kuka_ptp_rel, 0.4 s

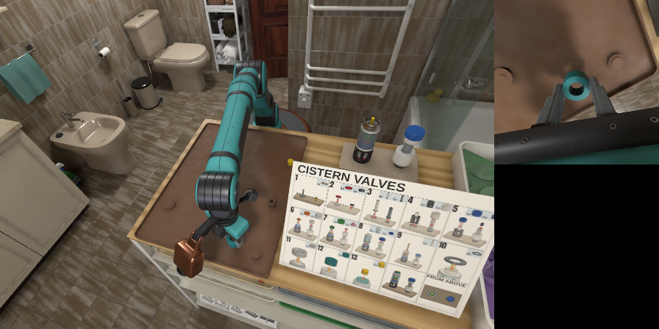R joints 16 34 55 0 91 33, 949 -255 51, 0 0 -100, 75 66 0, 37. Base. Camera 1304 -191 737, -67 2 -74, 15 98 -11

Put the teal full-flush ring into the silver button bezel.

PTP_REL {A1 -1.27, A2 -2.79, A3 -3.90, A4 0.02, A5 6.57, A6 -5.01}
GRIP(28.3)
